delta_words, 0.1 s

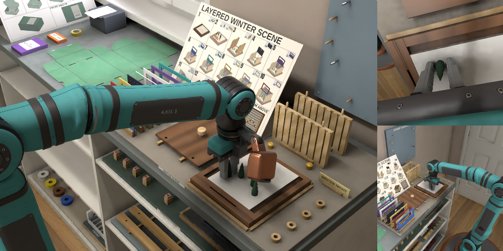R 99 826 948, 0 100 0, 76 0 65, 24. Base. Camera 875, 0 58 81, 100 1 0

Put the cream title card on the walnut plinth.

R right 1 up 7 tipaway 0 open 5 B500500500
